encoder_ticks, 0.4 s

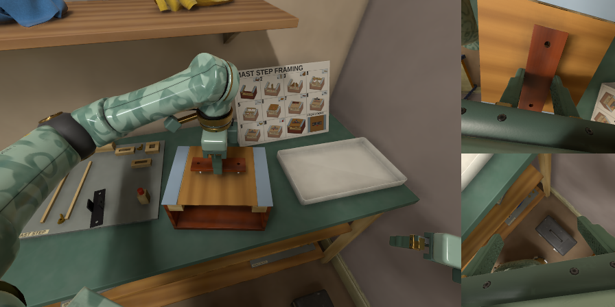R joints 35 68 -39 132 76 -95 82, 442 -311 103, 42 1 -91, 0 -100 -1, 110. L joints 76 37 -61 111 131 -140 50, 463 167 178, 1 0 -100, 95 32 1, 38. Torso joints 281. Base. Head 20 46. Camera 165 27 549, 65 24 -72, 34 -94 0
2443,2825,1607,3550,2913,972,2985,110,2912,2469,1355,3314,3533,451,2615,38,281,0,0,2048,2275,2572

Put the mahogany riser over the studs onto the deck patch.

2443,2825,1607,3550,2913,972,2985,110,2892,2466,1360,3311,3509,457,2604,29,281,0,0,2048,2274,2572
